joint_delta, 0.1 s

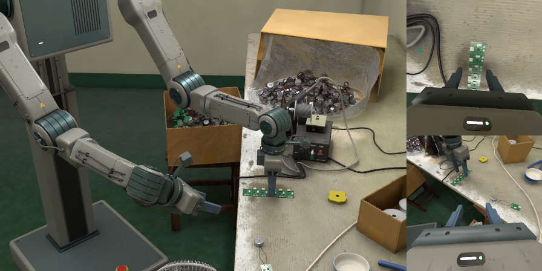R joints 39 -10 55 45 -84 -81, 714 36 876, 6 80 -60, 100 -7 0, 53. L joints 33 7 63 6 -96 41, 671 312 776, 0 0 -100, 70 -72 0, 56. Torso joints 799. Camera 1513 -623 1654, -68 55 -49, 64 77 -2

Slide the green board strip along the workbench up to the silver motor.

R499499511498494506500 L500500509500491501500 T489
